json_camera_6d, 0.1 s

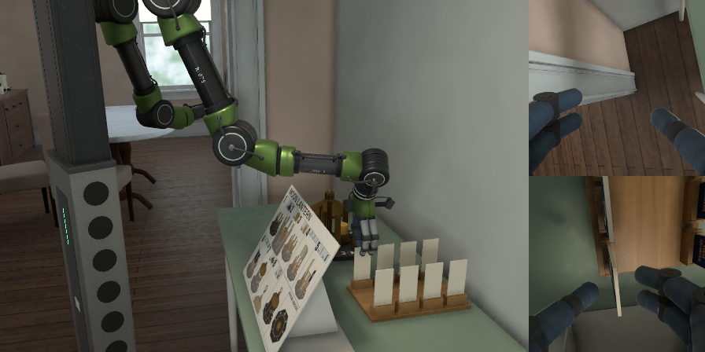R 262 189 1271, 4 98 18, 20 16 -97, 32, tips 0 -25 145, 12 24 147, -12 24 147. L -105 -72 2004, 34 72 61, -10 67 -73, 59, tips 0 38 145, 12 -38 146, -12 -38 146. Base. Camera 682, -2 -96 -29
{"right": {"position": [0.262, 0.189, 1.271], "rotation": [0.978, -0.078, 0.191, 0.202, 0.163, -0.966], "gripper": 0.032, "thumb": [0.000, -0.025, 0.145], "index": [0.012, 0.024, 0.147], "middle": [-0.012, 0.024, 0.147]}, "left": {"position": [-0.105, -0.072, 2.004], "rotation": [0.935, -0.187, -0.300, -0.100, 0.673, -0.732], "gripper": 0.059, "thumb": [0.000, 0.038, 0.145], "index": [0.012, -0.038, 0.146], "middle": [-0.012, -0.038, 0.146]}, "base": [0.000, 0.000, 0.000]}

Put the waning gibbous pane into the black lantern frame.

{"right": {"position": [0.262, 0.189, 1.270], "rotation": [0.978, -0.080, 0.190, 0.201, 0.163, -0.966], "gripper": 0.023, "thumb": [0.000, -0.020, 0.145], "index": [0.012, 0.019, 0.147], "middle": [-0.012, 0.019, 0.147]}, "left": {"position": [-0.105, -0.072, 2.004], "rotation": [0.935, -0.187, -0.300, -0.100, 0.673, -0.733], "gripper": 0.059, "thumb": [0.000, 0.039, 0.145], "index": [0.012, -0.038, 0.147], "middle": [-0.012, -0.038, 0.147]}, "base": [0.000, 0.000, 0.000]}
